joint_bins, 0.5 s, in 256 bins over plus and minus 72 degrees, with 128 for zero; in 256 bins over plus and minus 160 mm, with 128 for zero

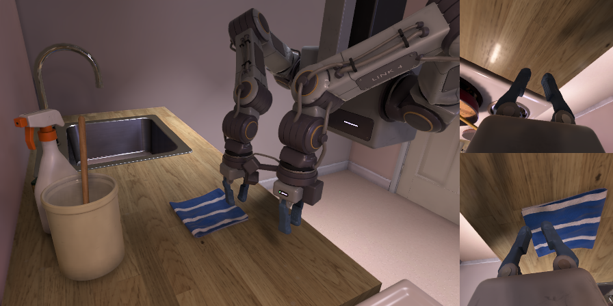R joints 123 -15 45 90 35 -31 -77, 364 18 60, 0 0 -100, 100 8 0, 16. L joints 136 28 36 118 48 -23 -80, 352 199 105, 0 0 -100, -94 -34 0, 18. Torso joints 624. Base. Camera 679 550 440, -44 -80 -39, -88 47 3

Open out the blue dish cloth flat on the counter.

124 127 127 127 127 131 129 58 128 128 128 128 128 128 128 65 128 128 128 128
